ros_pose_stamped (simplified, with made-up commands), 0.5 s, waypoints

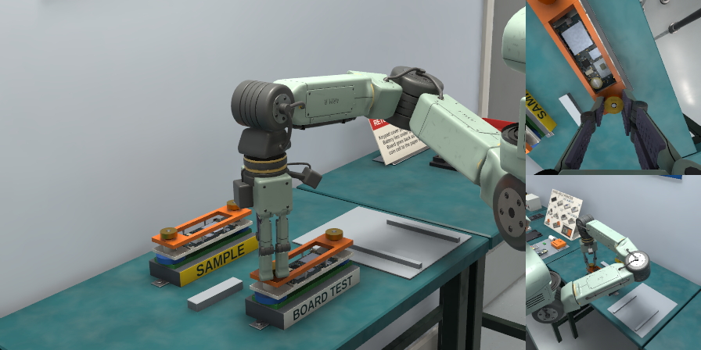R 553 218 97, 0 0 -100, -90 44 0, 27. Base. Camera -220 976 616, 68 -66 -33, -71 -71 -4
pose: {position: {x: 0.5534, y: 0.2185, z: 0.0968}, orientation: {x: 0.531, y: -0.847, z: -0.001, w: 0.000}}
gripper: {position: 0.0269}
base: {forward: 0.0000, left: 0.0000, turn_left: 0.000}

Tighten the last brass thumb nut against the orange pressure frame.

pose: {position: {x: 0.5530, y: 0.2182, z: 0.0971}, orientation: {x: 0.088, y: -0.996, z: -0.001, w: 0.000}}
gripper: {position: 0.0171}
base: {forward: 0.0003, left: 0.0002, turn_left: 0.000}
